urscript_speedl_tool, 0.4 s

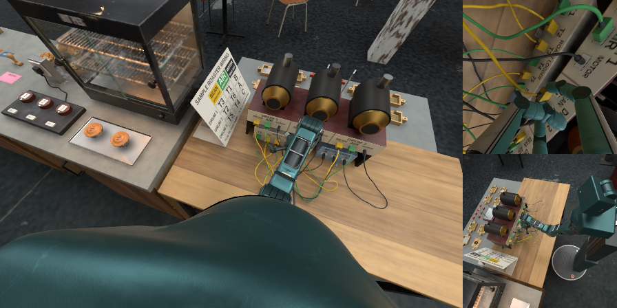R 274 702 459, 22 76 61, 27 -65 71, 31, tips 0 30 106, 18 10 151, -18 10 151. Base. Head 19 60. Camera 852, 0 87 50, 100 0 0

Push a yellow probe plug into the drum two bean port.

speedl(in_tool([0.000, 0.029, 0.026, -0.01, 0.01, 0.01]), a=5)
rq_move(227)
set_thumb([0.000, 0.000, 0.000])
set_index([0.000, 0.000, 0.000])
set_middle([0.000, 0.000, 0.000])
set_base([0.000, 0.000, 0.000])
set_head([0.00, 0.00])
